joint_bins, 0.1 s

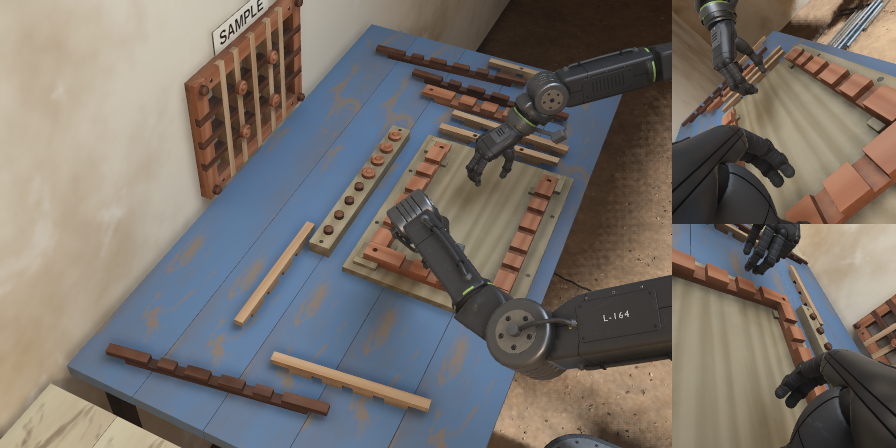R joints 39 60 -62 94 78 -39 -21, 504 -264 87, 0 0 -100, 71 70 0, 46, tips 13 10 105, 20 69 106, 5 68 106, -8 34 55, -18 33 50. L joints 49 14 -59 66 77 -65 -56, 532 -8 88, 0 0 -100, 0 100 0, 38, tips 12 -14 105, 20 -64 106, 5 -64 105, -8 -34 55, -19 -34 49. Torso joints 841. Base. Camera 290 918 1102, 30 -64 -71, -90 -44 1

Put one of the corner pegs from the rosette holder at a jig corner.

128 128 128 128 128 128 128 145 128 128 128 128 128 128 128 128 128 128 128 128 128 128 128 128 128 128 127 128 128 127 121 128 128 128 128 128 128 128 128 128 128 128 128 128 128 128 128 132 118 128
